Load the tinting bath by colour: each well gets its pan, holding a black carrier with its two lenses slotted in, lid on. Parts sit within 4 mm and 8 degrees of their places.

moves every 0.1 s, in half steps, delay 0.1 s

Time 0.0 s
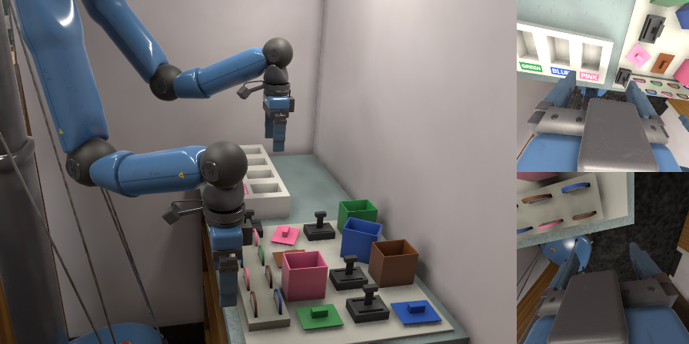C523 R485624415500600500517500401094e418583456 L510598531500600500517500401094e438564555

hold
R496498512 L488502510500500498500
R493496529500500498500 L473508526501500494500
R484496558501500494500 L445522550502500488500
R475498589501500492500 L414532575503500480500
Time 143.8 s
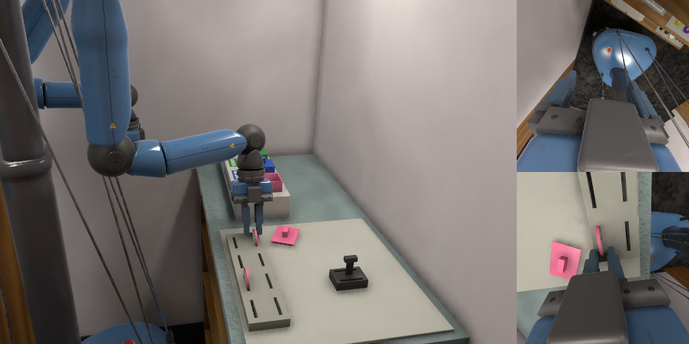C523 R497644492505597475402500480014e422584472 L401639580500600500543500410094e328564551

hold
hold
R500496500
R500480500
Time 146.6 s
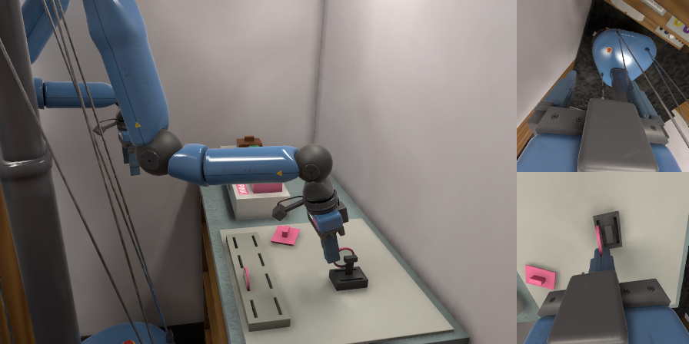C523 R541636455525597505519500402003e448582470 L401639580500600500543500410094e328564551

R502508501
R504508502
R504510502
R504510502
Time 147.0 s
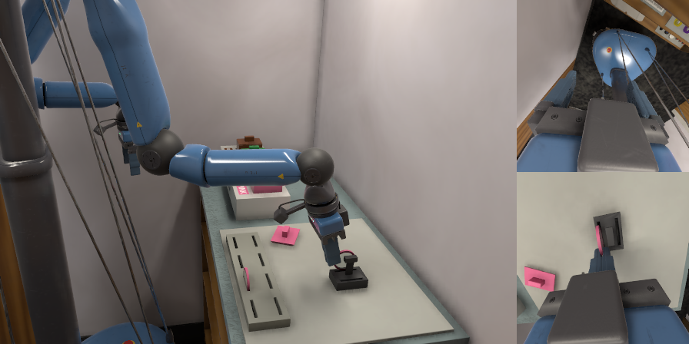C523 R541639456525597505519500402003e448582470 L401639580500600500543500410094e328564551

R504510500
R504508500
R504510500
R505510503
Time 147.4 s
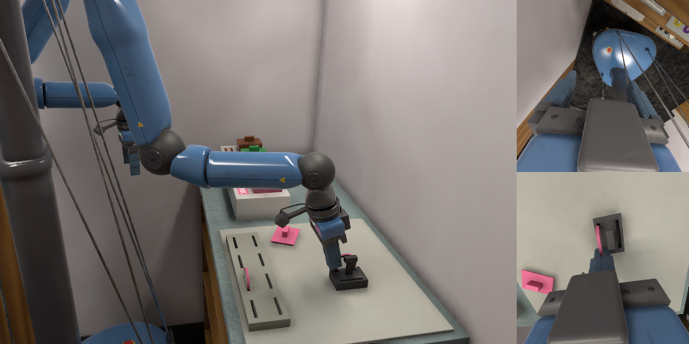C523 R542641456525597505519500402003e449582470 L401639580500600500543500410094e328564551

R505508503
R504508502
R502506501
hold
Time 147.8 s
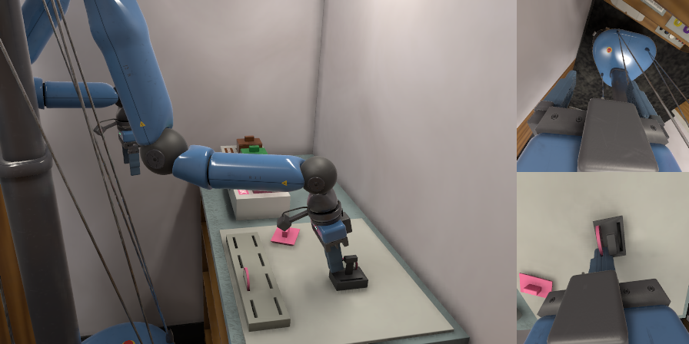C523 R543643456525597505519500402003e450582470 L401639580500600500543500410094e328564551

hold
R498500499500500500510
hold
R500500500
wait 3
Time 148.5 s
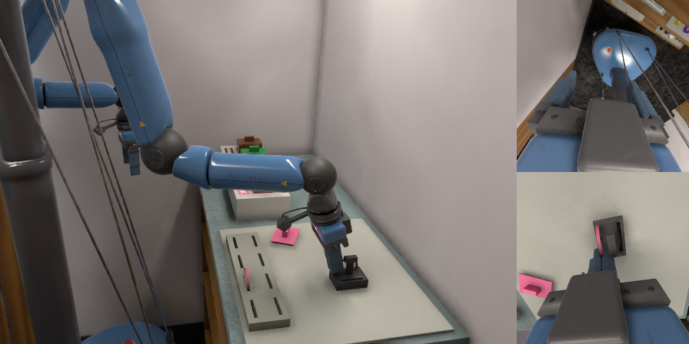C523 R543643456525597505519500402013e450582470 L401639580500600500543500410094e328564551

R500498500
R494486499
R486470496
R486470496
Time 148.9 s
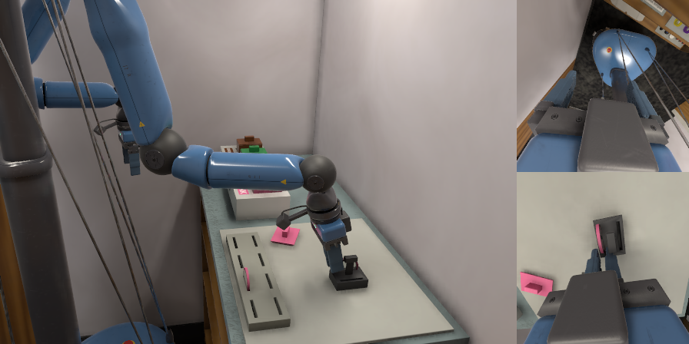C523 R542641456525597505519500402013e450582470 L401639580500600500543500410094e328564551

R492478498500498500507
R486490496500490500500
R477496493499478502500
R456498486498458504500
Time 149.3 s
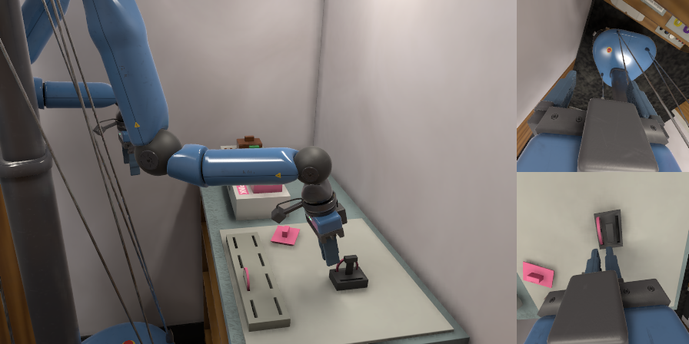C523 R539637455525597506525500403013e447582470 L401639580500600500543500410094e328564551

R436496476498436504500
R421494471497424505500
R416494471495418506500
R416494471494416504500
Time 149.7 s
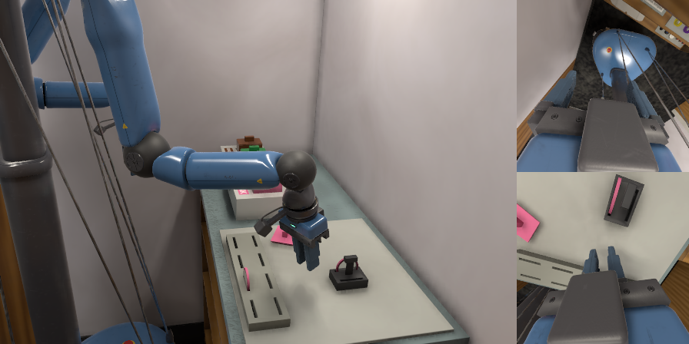C523 R525636450516598515568500426020e441583470 L401639580500600500543500410094e328564551

R419494470494416504500
R416496471494416504500
R416496471492418503500
R428496475493428501500
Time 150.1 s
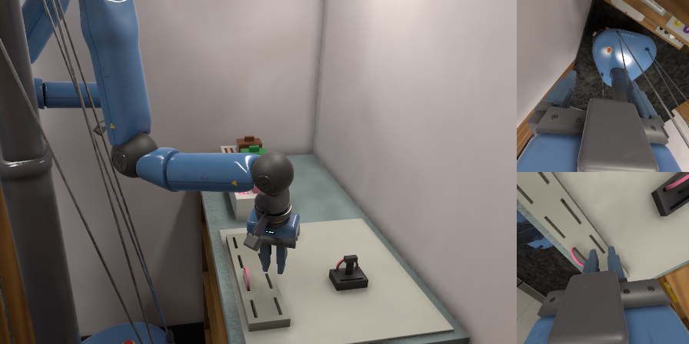C523 R506635444504599517598499481020e435584471 L401639580500600500543500410094e328564551

R443498480496442500500
R464502487497462501500
R485508495499484502500
R498508499
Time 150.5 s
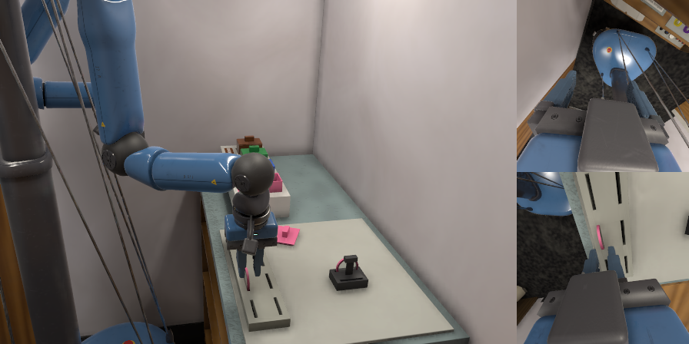C523 R495635440498599514598499518020e429585474 L401639580500600500543500410094e328564551

hold
R501500498498500499500
hold
R500500500
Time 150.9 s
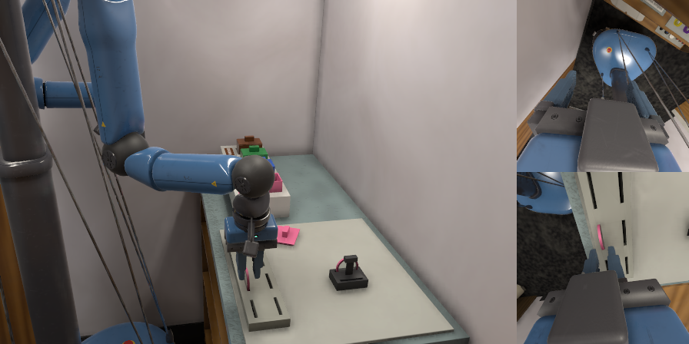C523 R495636440498599514598500519020e429585474 L401639580500600500543500410094e328564551

R502508501
R502520501500498500500
R500526500
R500526500
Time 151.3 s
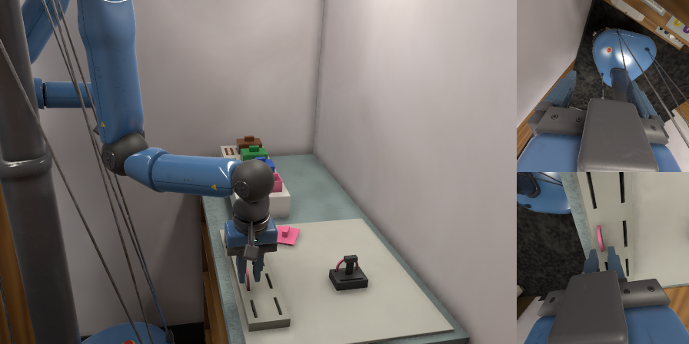C523 R495639440498599514598500520020e429585474 L401639580500600500543500410094e328564551

R500520500
R500512500501500498480
R500506500
hold
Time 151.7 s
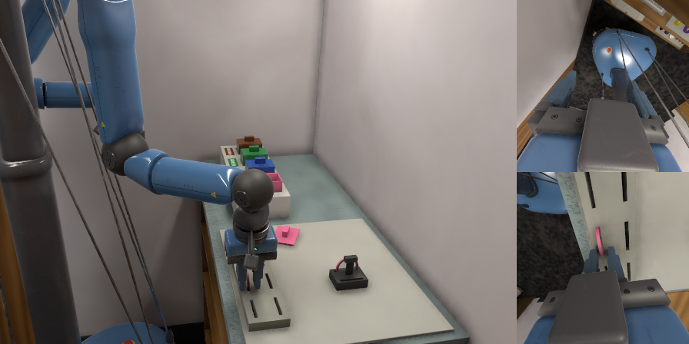C523 R496643440498599514598499519020e429585474 L401639580500600500543500410094e328564551

hold
hold
hold
hold
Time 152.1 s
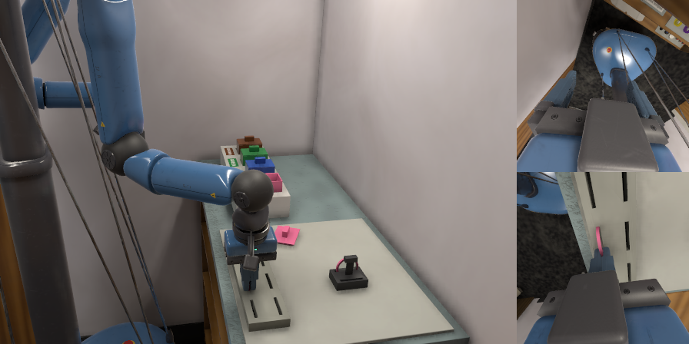C523 R496643440498599514598499520003e429585474 L401639580500600500543500410094e328564551

R500486500
R500468500
R499468502
R499478502
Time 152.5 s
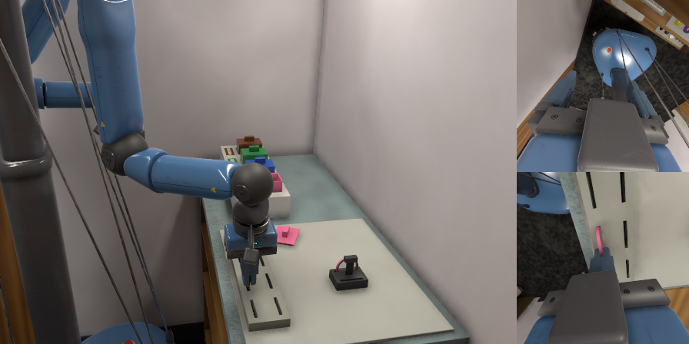C523 R496639440498599514598499520003e429585474 L401639580500600500543500410094e328564551

R508488502500510500500
R521492503502522501500
R539490505504540502500
R558488508506560501500
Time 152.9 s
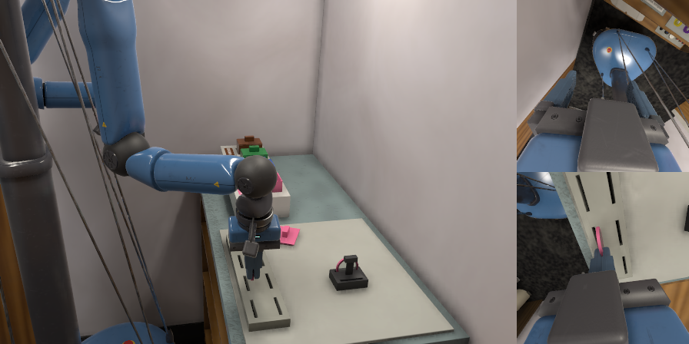C523 R499636440500599515600499508003e430585474 L401639580500600500543500410094e328564551

R568486510507572499500
R572484512505576498500
R574482511505578498500
R574482513506578496500
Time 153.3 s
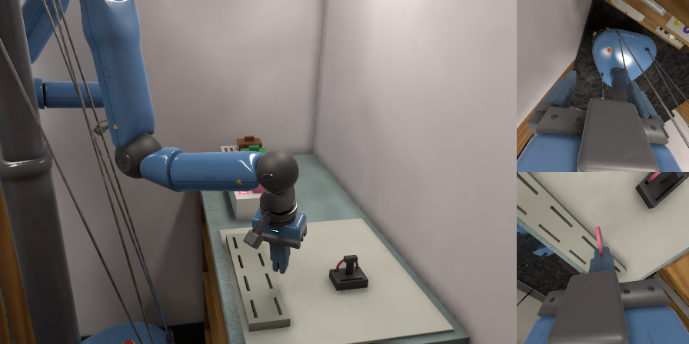C523 R514633443509598517589500455003e437584470 L401639580500600500543500410094e328564551

R572484512504578495500
R573484510504578495500
R570488511504574495500
R566494509503566495500
